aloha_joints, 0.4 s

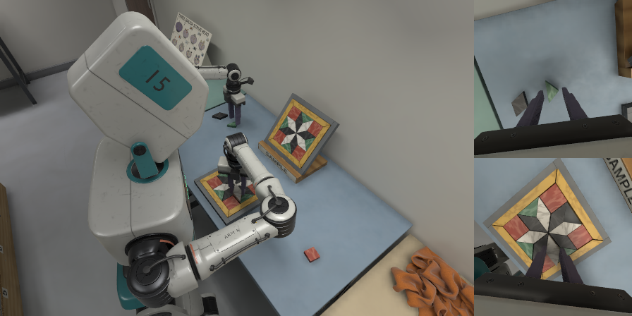R joints 91 -9 -95 89 -89 84 34, 326 128 52, 0 0 -100, 90 -43 0, 33. L joints 103 78 -112 80 94 -82 16, 429 556 47, 0 0 -100, 27 -96 0, 48. Torso joints 360. Camera 178 -481 927, 16 65 -74, 96 -26 -2
[1.806, 1.364, -1.954, 1.393, 1.647, -1.428, 0.288, 0.38, 1.588, -0.165, -1.662, 1.560, -1.551, 1.475, 0.598, 0.26, 0.360]

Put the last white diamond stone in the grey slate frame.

[1.806, 1.364, -1.954, 1.393, 1.647, -1.428, 0.288, 0.38, 1.576, -0.167, -1.675, 1.558, -1.563, 1.463, 0.599, 0.22, 0.360]
